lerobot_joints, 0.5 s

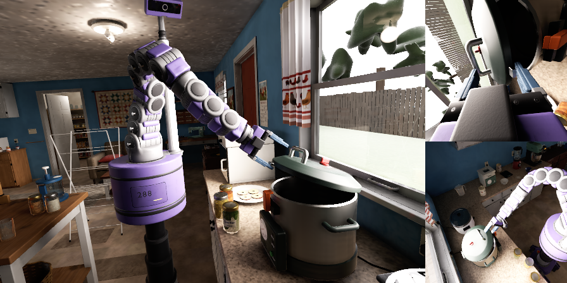R joints -40 10 17 30 90 6 -61, 431 450 382, 13 79 -59, -11 -58 -80, 81. Torso joints 352. Base. Camera 1071 47 568, -95 26 -16, 28 96 -7
{"j1.pos": -39.8, "j2.pos": 10.3, "j3.pos": 16.8, "j4.pos": 29.7, "j5.pos": 90.2, "j6.pos": 6.4, "j7.pos": -61.5, "grip.pos": 87, "t1.pos": 351.7, "forward.pos": 0.0, "left.pos": 0.0, "turn_left.pos": 0.0}

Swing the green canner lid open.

{"j1.pos": -39.2, "j2.pos": 9.0, "j3.pos": 3.7, "j4.pos": 26.3, "j5.pos": 83.6, "j6.pos": 10.3, "j7.pos": -26.2, "grip.pos": 86, "t1.pos": 351.7, "forward.pos": -0.2, "left.pos": 0.3, "turn_left.pos": 0.0}
